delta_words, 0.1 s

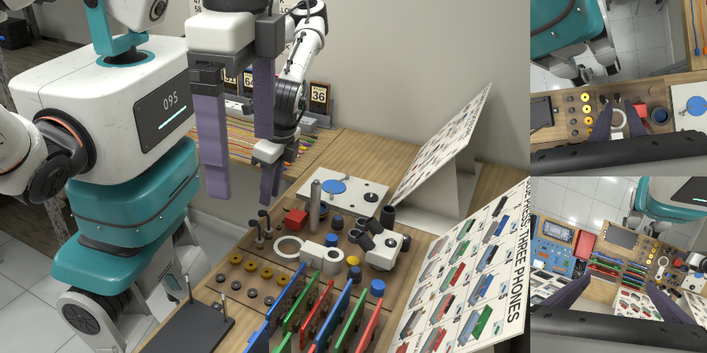R -29 247 420, 0 100 0, 33 0 94, 128. L 0 569 777, -13 99 9, 51 -1 86, 28. Base. Camera 1503, -1 55 83, 100 2 0

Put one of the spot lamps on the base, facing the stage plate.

R right 0 L left 2 down 15 near 3 tipnear 1 cw 1 B500500500
